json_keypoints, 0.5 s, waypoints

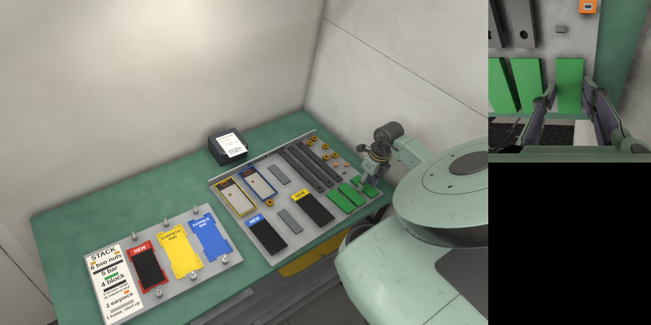R 504 -375 30, 0 0 -100, 4 -100 0, 44. Base. Camera 62 479 1021, 56 -39 -73, -53 -84 4
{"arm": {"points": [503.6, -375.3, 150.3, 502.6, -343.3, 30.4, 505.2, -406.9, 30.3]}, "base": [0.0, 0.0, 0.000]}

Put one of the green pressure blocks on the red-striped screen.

{"arm": {"points": [506.2, -371.0, 185.3, 505.3, -340.0, 65.4, 507.8, -401.7, 65.3]}, "base": [-0.3, -0.3, 0.000]}
